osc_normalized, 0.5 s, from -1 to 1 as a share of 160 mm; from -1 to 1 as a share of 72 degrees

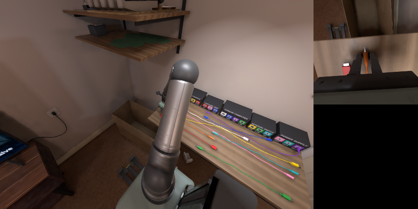R 320 -433 14, 17 0 -98, -1 -100 0, 21. Base. Camera -17 85 683, 44 -56 -70, -79 -61 0

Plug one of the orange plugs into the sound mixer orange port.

[-0.003, -0.018, 0.039, 0.002, 0.000, -0.005, 1.00, 0.000, 0.000, 0.000]
